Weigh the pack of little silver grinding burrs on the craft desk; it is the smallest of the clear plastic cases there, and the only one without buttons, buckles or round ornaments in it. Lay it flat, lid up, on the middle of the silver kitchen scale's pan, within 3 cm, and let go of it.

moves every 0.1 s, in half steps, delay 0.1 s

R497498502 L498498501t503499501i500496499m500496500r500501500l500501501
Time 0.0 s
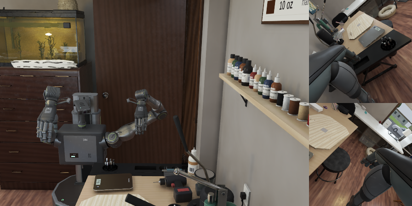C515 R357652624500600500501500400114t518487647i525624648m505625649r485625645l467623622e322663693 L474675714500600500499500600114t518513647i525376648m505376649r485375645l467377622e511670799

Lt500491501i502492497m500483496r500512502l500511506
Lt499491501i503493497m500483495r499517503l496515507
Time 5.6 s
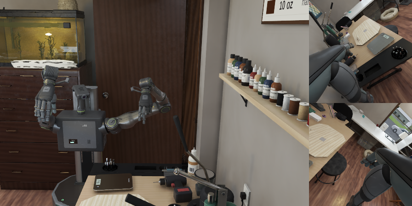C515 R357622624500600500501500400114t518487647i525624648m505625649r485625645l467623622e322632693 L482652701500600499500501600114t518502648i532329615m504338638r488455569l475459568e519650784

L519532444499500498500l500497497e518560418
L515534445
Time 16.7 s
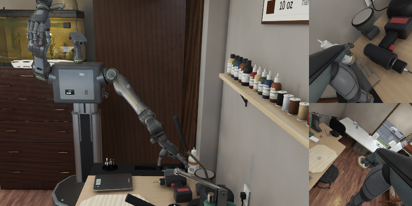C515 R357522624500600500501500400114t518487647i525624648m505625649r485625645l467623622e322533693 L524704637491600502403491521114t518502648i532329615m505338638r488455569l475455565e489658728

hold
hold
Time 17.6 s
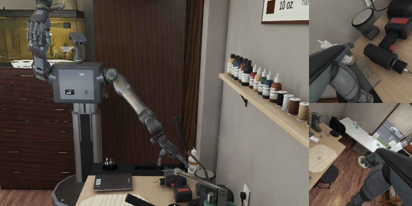C515 R357522624500600500501500400114t518487647i525624648m505625649r485625645l467623622e322533693 L525704637492600502403491521114t518502648i532329615m505338638r488455569l475455565e489658728

L511534502
L511544502
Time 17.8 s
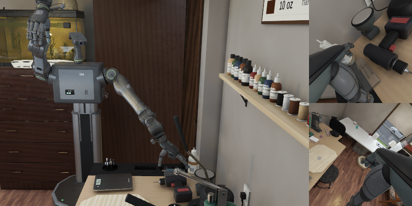C515 R357522624500600500501500400114t518487647i525624648m505625649r485625645l467623622e322533693 L525706637492600502403491521114t518502648i532329615m505338638r488455569l475455565e488658727

L507550503499498498500
L504550502
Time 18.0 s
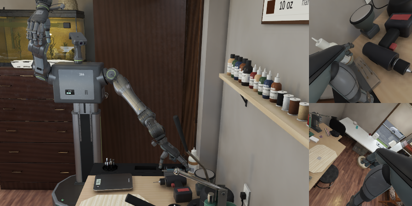C515 R357522624500600500501500400114t518487647i525624648m505625649r485625645l467623622e322533693 L527710637491600502403491521114t518502648i532329615m505338638r488455569l475455565e488659727

L500540503
L500526503
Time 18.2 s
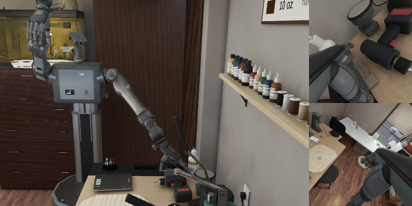C515 R357522624500600500501500400114t518487647i525624648m505625649r485625645l467623622e322533693 L527715637492600502403491520114t518502648i532329615m505338638r488455569l475455565e486660727

L497512502
hold
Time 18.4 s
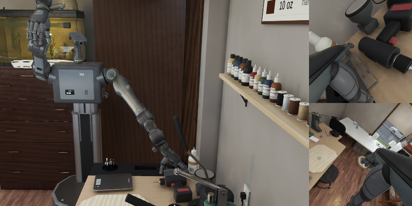C515 R357522624500600500501500400114t518487647i525624648m505625649r485625645l467623622e322533693 L527718637492600502402491520114t518502648i532329615m505338638r488455569l475455565e485661727

hold
hold
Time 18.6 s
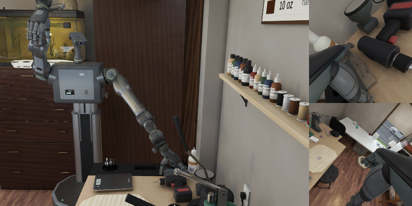C515 R357522624500600500501500400114t518487647i525624648m505625649r485625645l467623622e322533693 L527719637492600502402492520114t518502648i532329615m505338638r488455569l475455565e485662727

Lt500486501m500507504
Lt498481501
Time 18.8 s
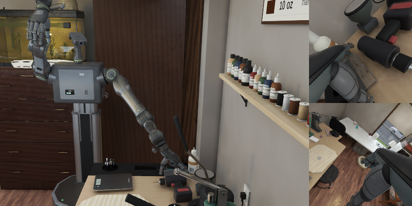C515 R357522624500600500501500400114t518487647i525624648m505625649r485625645l467623622e322533693 L527719637492600502402492520114t518502648i532329615m505338638r488455569l475455565e485662727

Lt498481500m500507504
Lt499482499m500507504
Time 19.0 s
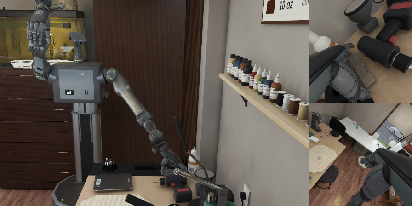C515 R357522624500600500501500400114t518487647i525624648m505625649r485625645l467623622e322533693 L527719637492600502402492520114t517490649i532329615m504343641r488455569l475455565e485662727

Lt500482499
Lt500484499m501509505
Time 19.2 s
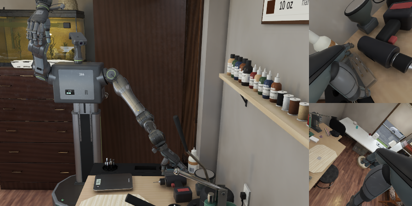C515 R357522624500600500501500400114t518487647i525624648m505625649r485625645l467623622e322533693 L527719637492600502402492520114t516487649i532329615m504342640r488455569l475455565e485662727

Lt500486499
Lm501510505
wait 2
L500488503
L498478504
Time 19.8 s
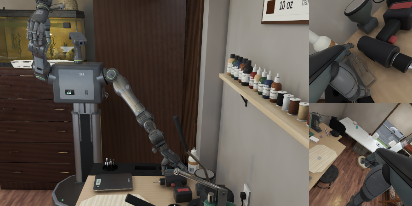C515 R357522624500600500501500400114t518487647i525624648m505625649r485625645l467623622e322533693 L527719637492600502402492520114t516486649i532329615m504342640r488455569l475455565e485662727

L495460504
L491448501
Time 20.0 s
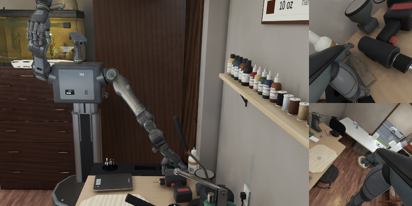C515 R357522624500600500501500400114t518487647i525624648m505625649r485625645l467623622e322533693 L527718637492600502402492520114t517486649i532329615m504342640r488455569l475455565e485661727

L488444501
L488452501
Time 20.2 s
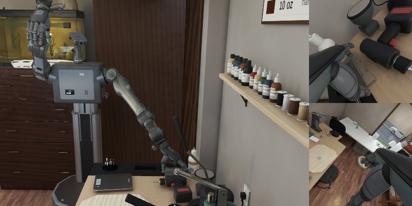C515 R357522624500600500501500400114t518487647i525624648m505625649r485625645l467623622e322533693 L527714637492600502402492520114t517486649i532329615m504342639r488455569l475455565e486661728

L491468501
L494484502
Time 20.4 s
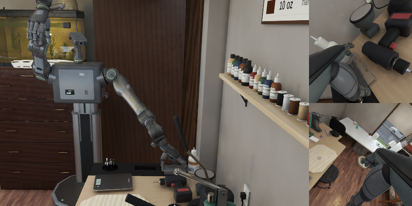C515 R357522624500600500501500400114t518487647i525624648m505625649r485625645l467623622e322533693 L526709637492600502402492520114t517486649i532329615m504342639r488455569l475455565e487660728

hold
hold
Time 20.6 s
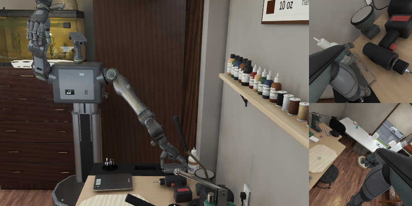C515 R357522624500600500501500400114t518487647i525624648m505625649r485625645l467623622e322533693 L525708637492600502402492520114t517486649i532329615m504342639r488455569l475455565e488659727

hold
L480492500
L460488499
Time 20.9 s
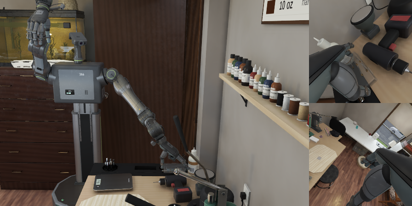C515 R357522624500600500501500400114t518487647i525624648m505625649r485625645l467623622e322533693 L525708637492600502402492520114t517486649i532329615m504342639r488455569l475455565e488659727

L436486497
L422484497
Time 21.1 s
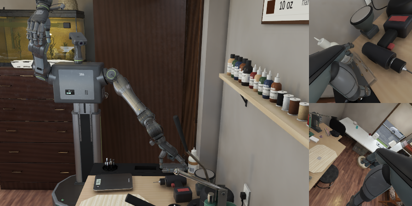C515 R357522624500600500501500400114t518487647i525624648m505625649r485625645l467623622e322533693 L522707637492600502402492520114t517486649i532329615m504342639r488455569l475455565e487660727

L404482493500498500500
L390480491
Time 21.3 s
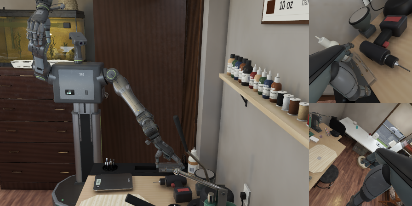C515 R357522624500600500501500400114t518487647i525624648m505625649r485625645l467623622e322533693 L516706636492600501402492520114t517486649i532329615m504342639r488455569l475455565e484662727

L380480483501496502500
L374482479
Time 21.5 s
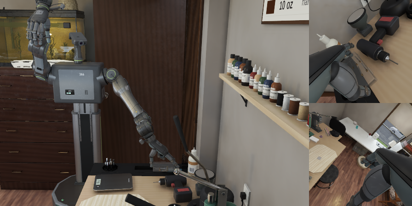C515 R357522624500600500501500400114t518487647i525624648m505625649r485625645l467623622e322533693 L506704635492600501402492520114t517486649i532329615m504342639r488455569l475455565e479665726

L373486471501496502500
L373490468500496500500
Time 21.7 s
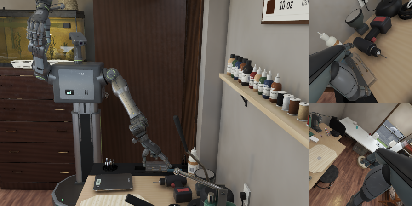C515 R357522624500600500501500400114t518487647i525624648m505625649r485625645l467623622e322533693 L496703634492600501402492518114t517486649i532329615m504342639r488455569l475455565e473668722

L374496462500494500500
L376498458500494500500
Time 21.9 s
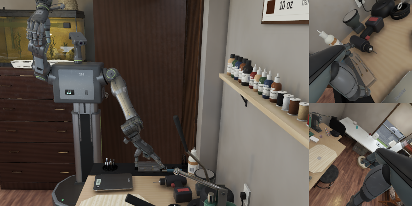C515 R357522624500600500501500400114t518487647i525624648m505625649r485625645l467623622e322533693 L484702631492600501402492517114t517486649i532329615m504342639r488455569l475455565e464670718

L379500454
L380500453500496500500
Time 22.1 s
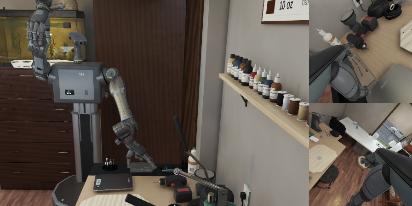C515 R357522624500600500501500400114t518487647i525624648m505625649r485625645l467623622e322533693 L473702627492600501401492515114t517486649i532329615m504342639r488455569l475455565e455671714

L382504456500496500500
L389508459500494500500
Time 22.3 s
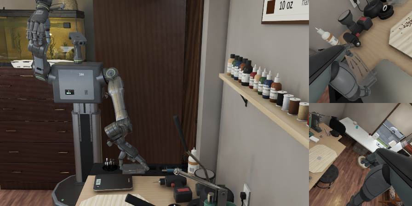C515 R357522624500600500501500400114t518487647i525624648m505625649r485625645l467623622e322533693 L462703622492600501401492514114t517486649i532329615m504342639r488455569l475455565e446670709

L407522466
L428536475500496500500
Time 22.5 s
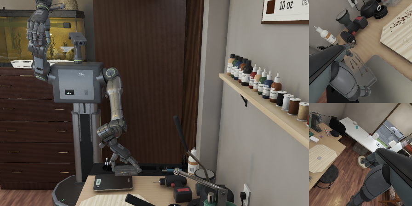C515 R357522624500600500501500400114t518487647i525624648m505625649r485625645l467623622e322533693 L452704618492600501401491512114t517486649i532329615m504342639r488455569l475455565e437669705

L453544487
L471542494
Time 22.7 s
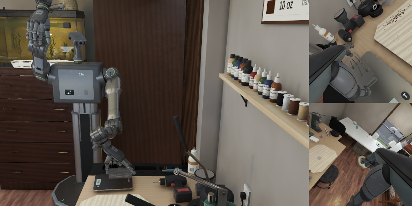C515 R357522624500600500501500400114t518487647i525624648m505625649r485625645l467623622e322533693 L445707616492600501401492510114t517486649i532329615m504342639r488455569l475455565e431667703

L484532499
L491522501
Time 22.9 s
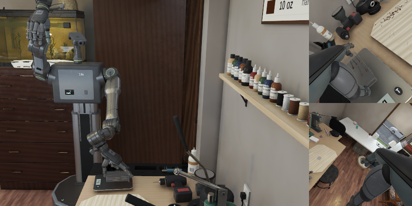C515 R357522624500600500501500400114t518487647i525624648m505625649r485625645l467623622e322533693 L442711615492600501401491510114t517486649i532329615m504342639r488455569l475455565e429667703

hold
hold
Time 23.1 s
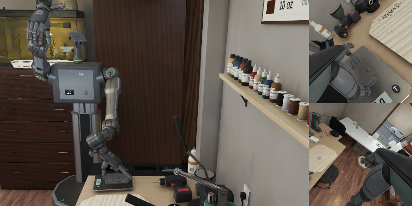C515 R357522624500600500501500400114t518487647i525624648m505625649r485625645l467623622e322533693 L441714614491600501401491510114t517486649i532329615m504342639r488455569l475455565e428668703

hold
L498498501t496508499m500493496
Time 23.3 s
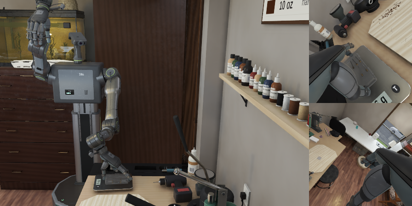C515 R357522624500600500501500400114t518487647i525624648m505625649r485625645l467623622e322533693 L441714614491600501401491510114t517486649i532329615m504342639r488455569l475455565e428668703

Lt498512499
L497496502t500514500m500493496
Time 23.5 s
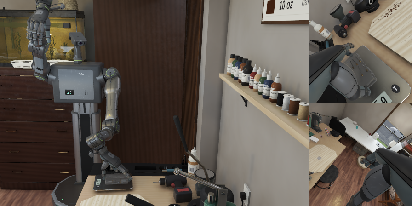C515 R357522624500600500501500400114t518487647i525624648m505625649r485625645l467623622e322533693 L441715614491600501401491510114t516487648i532329615m504340639r488455569l475455565e428668703

Lt503510500m500494496
Lt503507500
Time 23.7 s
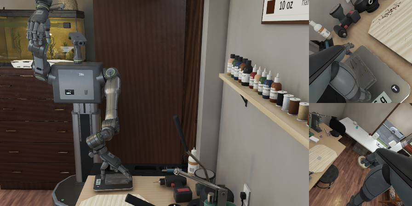C515 R357522624500600500501500400114t518487647i525624648m505625649r485625645l467623622e322533693 L441715614491600501401491510114t515497648i532329615m504335636r488455569l475455565e427668703

L500498503
hold
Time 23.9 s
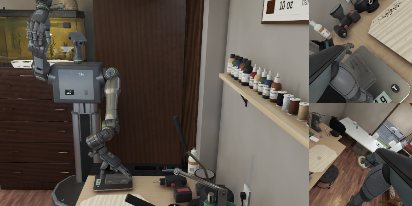C515 R357522624500600500501500400114t518487647i525624648m505625649r485625645l467623622e322533693 L441714614491600501401491510114t517502648i532329615m504331633r488455569l475455565e427668703

Lt500501500m501500500
Lt500501500
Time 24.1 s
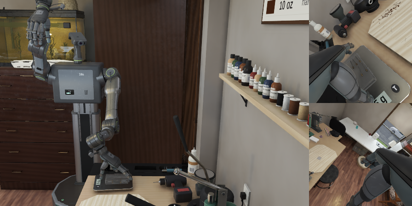C515 R357522624500600500501500400114t518487647i525624648m505625649r485625645l467623622e322533693 L441715614491600501401491510114t517504648i532329615m504331633r488455569l475455565e427668703

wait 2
L498484501
L497470502
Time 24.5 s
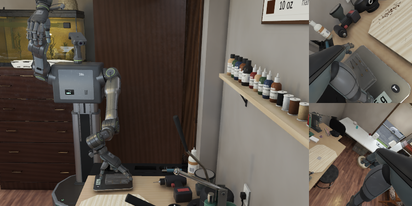C515 R357522624500600500501500400114t518487647i525624648m505625649r485625645l467623622e322533693 L441715614491600501401491510114t517505648i532329615m505331633r488455569l475455565e427668703

L497452502499500498500
L498440504499502496500
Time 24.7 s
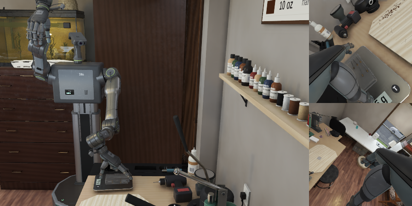C515 R357522624500600500501500400114t518487647i525624648m505625649r485625645l467623622e322533693 L441713614491600501401491510114t517505648i532329615m505331633r488455569l475455565e428667703

L497422510498506487500
L494412519496512478500
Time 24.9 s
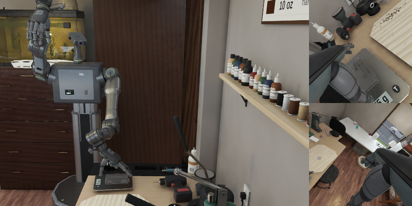C515 R357522624500600500501500400114t518487647i525624648m505625649r485625645l467623622e322533693 L441708614492600500401492510114t517505648i532329615m505331633r488455569l475455565e428667702

L490410537493518470500
L489416553492522464500
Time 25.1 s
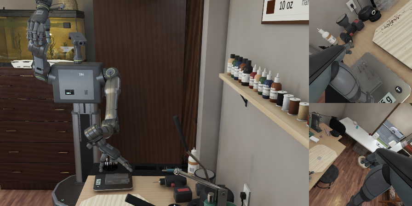C515 R357522624500600500501500400114t518487647i525624648m505625649r485625645l467623622e322533693 L441700615498600499401498514114t517505648i532329615m505331633r488455569l475455565e426668703

L487428561492522461500
L490442561492522461500
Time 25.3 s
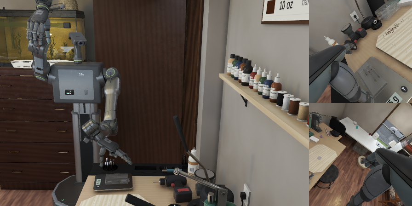C515 R357522624500600500501500400114t518487647i525624648m505625649r485625645l467623622e322532693 L441692619508600496402509520114t517505648i532329615m505331633r488455569l475455565e423672707

L491456553494520465500
L493466542495516469500
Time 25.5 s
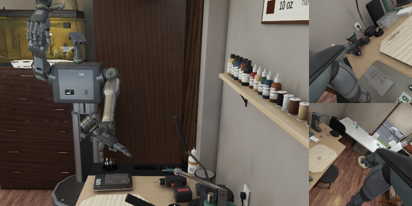C515 R357522624500600500501500400114t518487647i525624648m505625649r485625645l467623622e322532693 L440686624520598492406521527114t517505648i532329615m505331633r488455569l475455565e418677713

L495480523498510480500
hold
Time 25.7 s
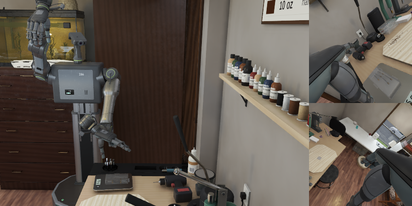C515 R357522624500600500501500400114t518487647i525624648m505625649r485625645l467623622e322532693 L440683628528595489410531531114t517505648i532329615m505331633r488455569l475455565e414681718

L498498504
hold
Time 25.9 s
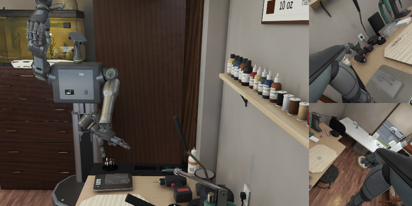C515 R357522624500600500501500400114t518487647i525624648m505625649r485625645l467623622e322532693 L440682629532594488412534533114t517505648i532329615m505331633r488455569l475455565e412682720

hold
hold
